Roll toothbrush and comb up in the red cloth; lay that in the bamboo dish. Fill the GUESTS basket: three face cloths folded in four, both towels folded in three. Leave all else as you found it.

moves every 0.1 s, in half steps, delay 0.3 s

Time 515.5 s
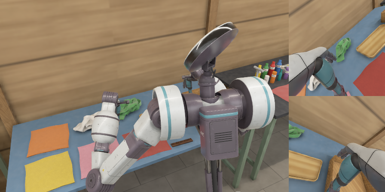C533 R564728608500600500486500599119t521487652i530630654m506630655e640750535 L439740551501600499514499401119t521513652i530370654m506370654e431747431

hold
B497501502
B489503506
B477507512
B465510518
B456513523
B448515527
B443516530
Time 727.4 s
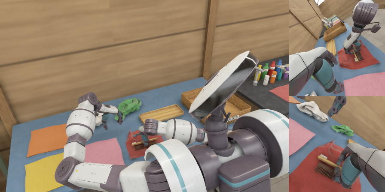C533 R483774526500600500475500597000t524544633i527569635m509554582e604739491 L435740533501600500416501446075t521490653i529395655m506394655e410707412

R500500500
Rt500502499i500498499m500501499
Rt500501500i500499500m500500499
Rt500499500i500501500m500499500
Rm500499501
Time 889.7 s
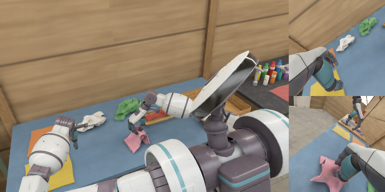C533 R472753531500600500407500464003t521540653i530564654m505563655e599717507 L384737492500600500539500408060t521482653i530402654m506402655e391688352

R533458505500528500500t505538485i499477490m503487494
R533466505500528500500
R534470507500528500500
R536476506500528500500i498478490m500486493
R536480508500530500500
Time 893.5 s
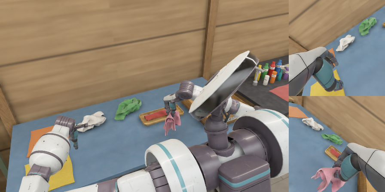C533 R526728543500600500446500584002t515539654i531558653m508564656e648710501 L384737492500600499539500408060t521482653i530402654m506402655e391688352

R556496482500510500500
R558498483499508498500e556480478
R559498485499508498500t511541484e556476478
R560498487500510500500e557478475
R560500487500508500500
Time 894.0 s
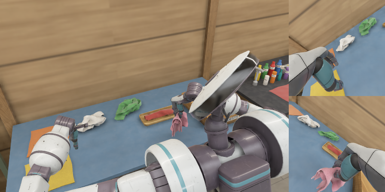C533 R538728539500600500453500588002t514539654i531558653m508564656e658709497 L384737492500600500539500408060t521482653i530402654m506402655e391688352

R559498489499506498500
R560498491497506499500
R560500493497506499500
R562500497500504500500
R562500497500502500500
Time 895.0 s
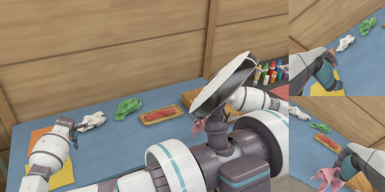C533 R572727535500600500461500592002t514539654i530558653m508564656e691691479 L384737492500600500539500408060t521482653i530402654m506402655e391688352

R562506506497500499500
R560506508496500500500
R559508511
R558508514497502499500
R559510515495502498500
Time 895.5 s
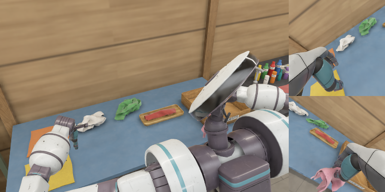C533 R588729536501600498461502592002t514539654i530557653m508564656e704674467 L384737492500600500539500408060t521482653i530402654m506402655e391688352

R557510521
R554510524496500500500
R554510529495500498500
R553510531495500498500
R548514536494500496500
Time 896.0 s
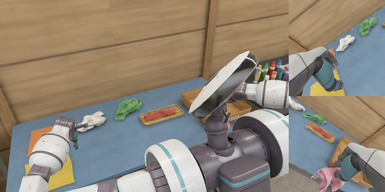C533 R604731540502600495462506592002t514539654i530557653m508564656e710658459 L384737492500600500539500408060t521482653i530402654m506402655e391688352

R542514541491500495500
R519514548486502493500
R494512557481502491500e462608558
R479512562477500488500
R473506562477500488500
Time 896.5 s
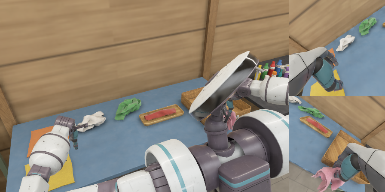C533 R618735550505599487462514591002t514539654i530557653m508564656e711655457 L384737492500600500539500408060t521482653i530402654m506402655e391688352

R472510560477500488500
R472510560478500490500
R471514559478500490500
R473518558479500487500
R475522552482498488500
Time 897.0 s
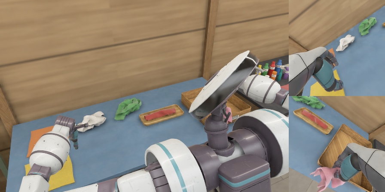C533 R613737565513593467464536586001t514538654i530557653m508564656e696683475 L384737492500600499539499408060t521482653i530402654m506402655e391688352

R478522545484498489500
R484518533488500492500
R488512523493500494500
R494506511
hold
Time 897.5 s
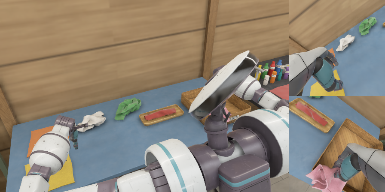C533 R607742578520584450467554578001t514538654i530556653m508563656e673695493 L384737492500600499539499408060t521482653i530402654m506402655e391688352

hold
hold
hold
R497506508499500498500
R496510515497500499500
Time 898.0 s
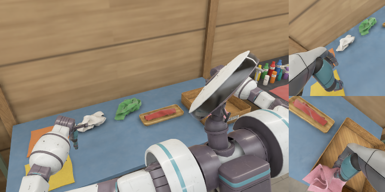C533 R606743580521583449468556577001t514538654i530556653m508563656e668696497 L384737492500600499539500408060t521482653i530402654m506402655e391688352

R494516522497500499500
R494518527497500497500
R492520527497498497500
R492522527497498499500
R494524527497500497500
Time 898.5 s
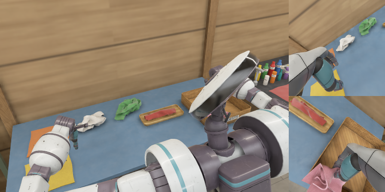C533 R605746584522582447469557576001t514538654i530556653m508563656e665697498 L384737492500600499539499408060t521482653i530402654m506402655e391688352

R495524528497500497500
R493526529497500499500
R493528525497500499500
R494528522499500498500
R496528521
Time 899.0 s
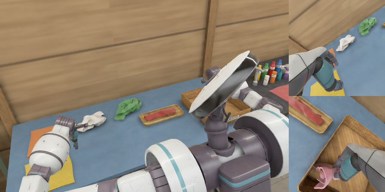C533 R603752592524579444469561573001t514539654i530556653m508563656e654698504 L384737492500600499539499408060t521482653i530402654m506402655e391688352

R495528518
R495526513
R498522510e489498505
R499516507
hold
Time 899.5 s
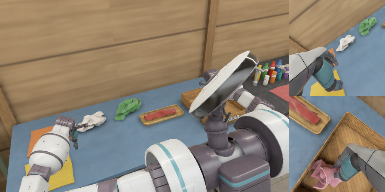C533 R602760597524579443469562572001t514539654i530556653m508563656e645700507 L384737492500600499539499408060t521482653i530402654m506402655e391688352

R500502500
hold
hold
hold
hold
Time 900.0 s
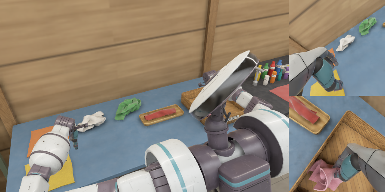C533 R602763599524579443469562573001t514539654i530556653m508563656e643700508 L384737492500600499539500408060t521482653i530402654m506402655e391688352

hold
hold
R509504505
R516508511503500501500
R510508509
R503502503
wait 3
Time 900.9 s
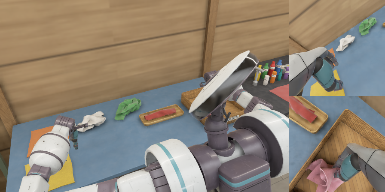C533 R604764600523580444469560573001t514539654i530556653m508563656e644700508 L384737492500600499539500408060t521482653i530402654m506402655e391688352

R501500502t510537487i498487493m499489493
R500500504503500501500t508519494i499507501m498502497
R496500506t507498499i500521502m498517500
R496498506503500503500t507490500i500527502m498521499
R497496508505500502500t506486501i499523500m499517499
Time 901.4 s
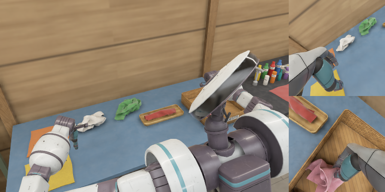C533 R604764600523580445469560574001t514539654i531557653m508564655e644700508 L384737492500600499539500408060t521482653i530402654m506402655e391688352

R499498507505500502500i499514499
R498500505t500497500i499504500m500503500
R499500503503500501500t499500500i500499500
Rm500499501
R500500500m500499500
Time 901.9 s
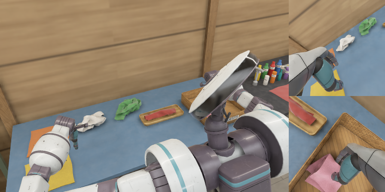C533 R603763602522582448468557576037t522530653i530587654m506586654e644700508 L384737492500600499539500408060t521482653i530402654m506402655e391688352

hold
hold
R497494508504500500500
R495486513508500503500
R494478516514500507500
R494474516519500509500
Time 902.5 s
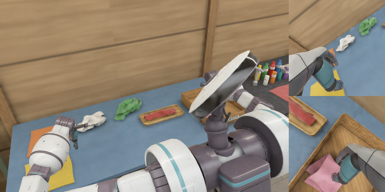C533 R602763603522583449468555577036t521530653i530586655m506586654e645700508 L384737492500600499539500408060t521482653i530402654m506402655e391688352

R494470511522500510500
R498468505524500509500
R499468503522500510500
R500472500519500509500
R499480498515500509500
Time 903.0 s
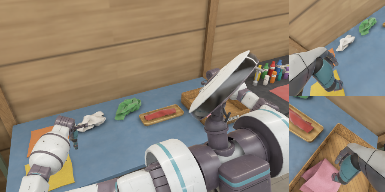C533 R601757607516592463464540584036t521530653i530586655m506586654e651700505 L384737492500600500539500408060t521482653i530402654m506402655e391688352

R499486498511500506500
hold
R500498500
hold
hold
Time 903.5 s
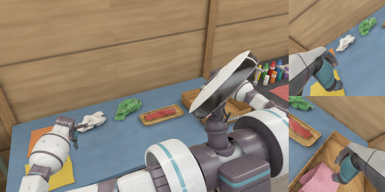C533 R600751608510597478462524589036t521530653i530586655m506586654e661701499 L384737492500600500539500408060t521482653i530402654m506402655e391688352

R497480493503500503500t500497500i500503500m500504500 L508500503
R495456485509500505500t500493500i500507500m500507500 L518500505502498499500
R493438475514500507500t500490500i500510500m500510500e549480478 L527500506
R484434463517500508500t500490500i500509500m500509500 L531502506
R467446451514500507500i500506500 L540504511
R450462441511500506500t500497500 L545502513
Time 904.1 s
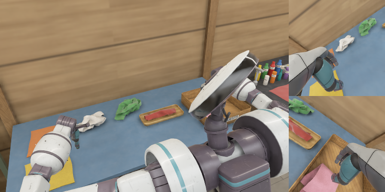C533 R599745606508598482462519590045t521526653i530591655m506591654e665700497 L387737493500600500540500408060t521482653i530402654m506402655e391688353

R440478437509500505500 L541506513
R434484439506500504500 L533504512
R430490441503500503500 L533502510
R429492442503500503500 L530502509
R427494443503500503500 L527502508
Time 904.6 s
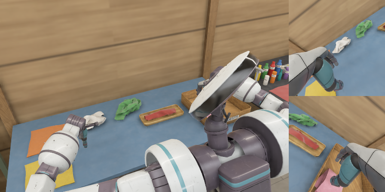C533 R587733592502600495461505592060t521518653i530598655m506598654e676697490 L397738495500600500540500408060t521482653i530402654m506402655e392692356

R428496444e480512509 L526502508
R426496445501498502500 L526502508
R425496448 L526502508
R425500448500500500500 L527504508
R424498451 L528502509
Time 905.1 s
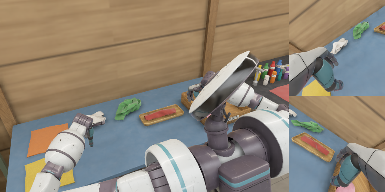C533 R567731576500600499461501592060t521518653i530598655m506598654e673701491 L405738498500600500540500408060t521482653i530402654m506402655e393695359

R422498451 L530502509
R422500451e446522522 L530504509
R422502451e444520522 L530502509
R422504451e439522520 L531502510e503506516
R420504452e436524517 L531502510
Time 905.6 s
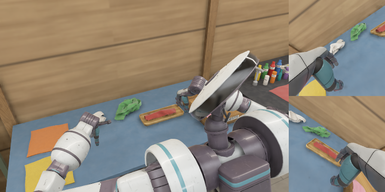C533 R546731562500600499461501592060t521518653i530598655m506598654e661708495 L413739500500600500540500408060t521482653i530402654m506402655e394698363

R420504452e433522516 L529500511
R420508452e430524515 L530504509
R421508454e429524514 L530502509
R420508457e427522513 L530502509
R420508457e425520509 L531502510
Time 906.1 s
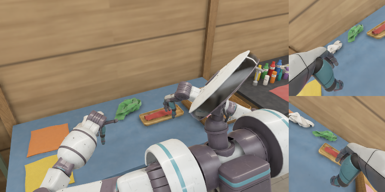C533 R525732549500600499461501592060t521518653i530598655m506598654e644714501 L422740503500600500540500408060t521482653i530402654m506402655e395701368

R420512457e424518505 L531502510
R420512457e425516503 L529500511
R420514457e424516501 L528502509
R421514458e423516499 L528502509
R425514463e429514496 L526502508
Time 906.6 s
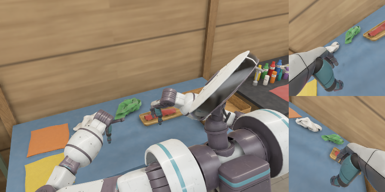C533 R502734537500600499461501592060t521518653i530598655m506598654e623720504 L430740505500600500540500408060t521482653i530402654m506402655e397704374

R434514468e437510495 L524502509
R448510477503500501500 L518500507
R464508483 L513500505
R481504491 L507500501
hold
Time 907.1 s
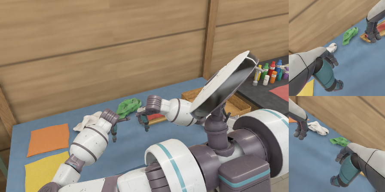C533 R482738527500600499461501592060t521518653i530598655m506598654e603723503 L437741508500600500539500408060t521482653i530402654m506402655e399707379

hold
hold
hold
B500502500
B500506500
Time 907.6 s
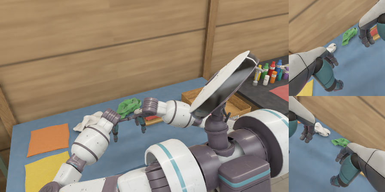C533 R479739525500600500461500592060t521518653i530598655m506598654e598724502 L438741508500600500539500408060t521482653i530402654m506402655e400708380

B500509500
L497500499 B500511500
B500513500
B500516500
B500519500
B500521500
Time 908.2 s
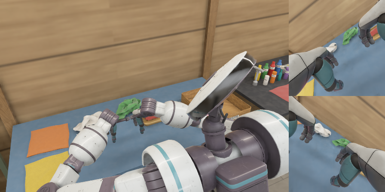C533 R476739524500600500461500592060t521518653i530598655m506598654e595724501 L435741507500600500539500408060t521482653i530402654m506402655e396708379

B500523500
B500526500
B500528500
B500529500
B500531500
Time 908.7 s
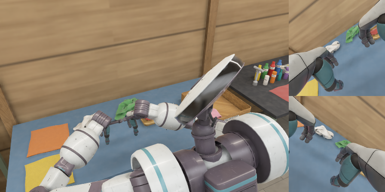C533 R466739520500600500461500592060t521518653i530598655m506598654e586724497 L425741503500600500539500408060t521482653i530402654m506402655e387708375

B500533500
B500534500
B500536500
B500537500
B500538500
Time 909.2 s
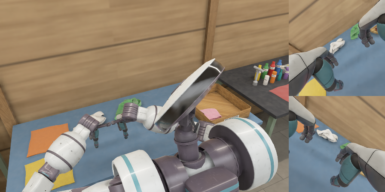C533 R451739513500600500461500592060t521518653i530598655m506598654e570724490 L410741496500600500539500408060t521482653i530402654m506402655e371708368

B500538500
B500539500
B500539500
B500539500
B501540500
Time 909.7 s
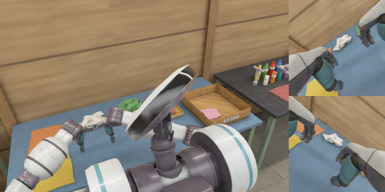C533 R432739505500600500461500592060t521518653i530598655m506598654e552724482 L391741488500600500539500408060t521482653i530402654m506402655e353708360

B501540500
B500539500
B500538500
B500537500
B500536500
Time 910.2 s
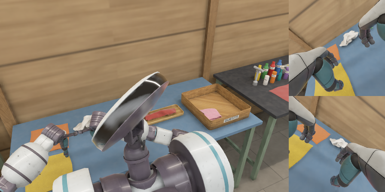C533 R412739497500600500461500592060t521518653i530598655m506598654e531724474 L371741480500600500539500408060t521482653i530402654m506402655e333708352

B500535500
B500534500
B500532500
B500530500
B500529500
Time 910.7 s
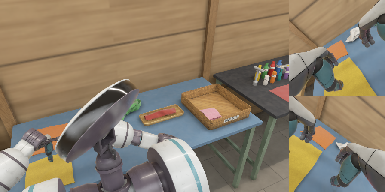C533 R393739489500600500461500592060t521518653i530598655m506598654e513724466 L353741472500600500539500408060t521482653i530402654m506402655e314708344

B500527500
B500525500
B500522500
B500520500
B500517500
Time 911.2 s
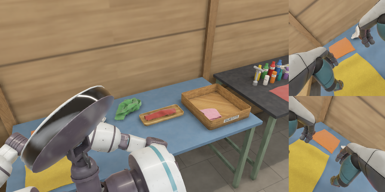C533 R378739482500600500461500592060t521518653i530598655m506598654e498724460 L337741465500600500539500408060t521482653i530402654m506402655e299708337

B500515500
B500512500
B500510500
B500507500
B500504500
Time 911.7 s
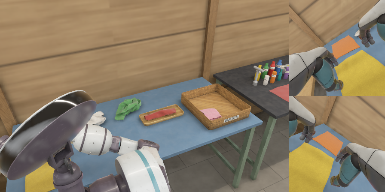C533 R368739478500600500461500592060t521518653i530598655m506598654e488724455 L328741461500600500539500408060t521482653i530402654m506402655e289708333

hold
hold
hold
hold
hold
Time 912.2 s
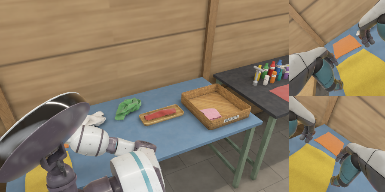C533 R365739477500600500461500592060t521518653i530598655m506598654e485724454 L325741460500600500539500408060t521482653i530402654m506402655e286708332

R497514499 L499514498
R497530497502498499500 L498530496503498501500
R495546498 L499544494
R495550498503498501500 L499548494503498501500
R494556496 L498556495
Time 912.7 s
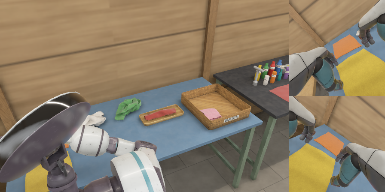C533 R365740477500600500461500592060t521518653i530598655m506598654e485724454 L325742460500600500539500408060t521482653i530402654m506402655e286708332

R497560497503498501500e513520485 L498560496501498502500
R497562497e514518487 L499562498
R499562498e511518484 L499560498501498502500
R499558498 L500554500
R500550500 L500550500
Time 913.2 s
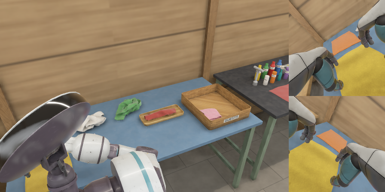C533 R364754476499600501459498591060t521518653i530598655m506598654e487730450 L324756459500600502541502409060t521482653i530402654m506402655e288713327

R500540500 L502540499501500502500
R500526500 L502528499
R500514500502500499500 L499514498
hold
hold
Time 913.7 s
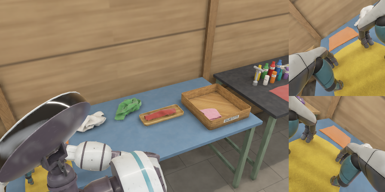C533 R364769476499600502459498591060t521518653i530598655m506598654e490735446 L324770458499600503541503409060t521482653i530402654m506402655e291718325

hold
hold
R500502500 L501504502
R500506500 L499508503
R500508500 L500510500
R500508500500500500500 L500510500
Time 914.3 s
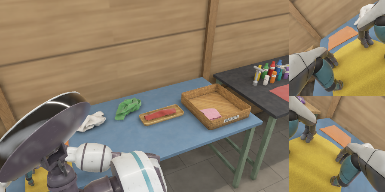C533 R364771476499600502459498591060t521518653i530598655m506598654e490735445 L324772458499600503541503409060t521482653i530402654m506402655e291719324

R500508500 L500510500
R500508500 L500512500
hold
R498510501
Rt501499500
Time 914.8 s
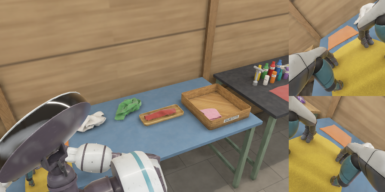C533 R364772476499600502458498591060t521518653i530598655m506598654e490736445 L324773458499600503541503409060t521482653i530402654m506402655e292720324

hold
Lt501500501m500499499
hold
Rt501501500i500498500m500499500 Lt501497500i500501500m500502499
Rt501505500i500495500m500495500 Lt501495500i500505500m500504500
R501508502 L498510501
Ri500495500 Li500505500m500504501
Rt501504500i500495500m500496500 Lt500495500i500505500m500504500
Rt501504500i500495500m500496500 Li500505500m500504500
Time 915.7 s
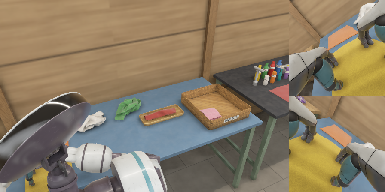C533 R363772476499600501458498591058t520518653i530597655m506597654e490736445 L324773458499600502541502409058t521481653i530403654m506403654e292720325

Rt501504500i500495500m500496500 Lt500495500i500505500m500505500
Rt500505500i500495500m500496500 Lt500495500i500505500m500505500
Ri500495500m500496500 Lt500495500i500505500m500505500
R499510503t500505500i500495500m500496500 Lt501494500i500505500m500505500
Rt500505500i500495500m500496500 Li500505500m500505500
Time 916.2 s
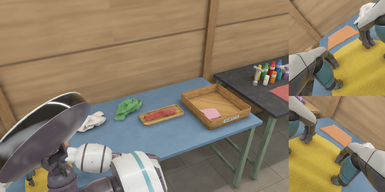C533 R364772476499600502458498591048t521521653i530589655m506590654e490736445 L324773458499600502541502409049t521479653i530411655m506409654e292720325

Rt501506500i500495500m500496501 Lt501494500i500505500m500505500
Rt501506500i500495500m500496501 Lt500494500i500505500m500505500
Rt501506500i500494500m500496500 Lt500494500i500505500m500505500
R501510502t500506500i500494500m500494500 Lt500493500i500505500m500505500
Rt500506500i500494500m500495500 Lt501493500i500505500m500505500
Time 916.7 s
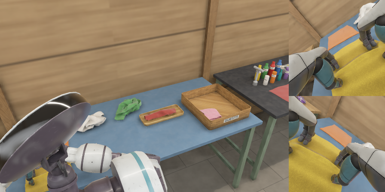C533 R363772476499600502458498591038t521525653i530582655m506584654e490736445 L324773458499600502541503409038t521475653i530418655m506417654e292720325

Rt500507500i500494500m500495500 Lt501493500i500505500m500505500
Rt500507500i500494500m500495500 Lt501492500i500506500m500505500
Rt500507500i500493500m500495500 Lt500493500i500506500m500505500
Rt500507500i500493500m500495500 Lt500492500i500506500m500505500
R499510503t501508499i500493499m500495500 Lt500492499i500507499m500505500
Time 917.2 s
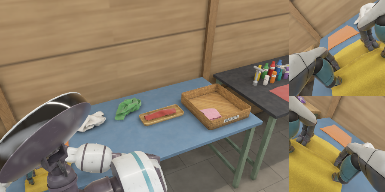C533 R364772476499600502458498591024t521531654i530574655m506577655e490736445 L324773458499600503541503409024t521469654i530425655m506425654e292720325

Rt501508499i500492499m500495500 Lt500492499i500507499m500505500
R501510502t501508500i500493499m500495500 Lt500498499i500507499m500506500
Rt500501500m500494500 Li500506499m500506499
Ri500497499m500494499 Li500506499m500506500
Rm500494499 Lt501492498i500505498m500502498
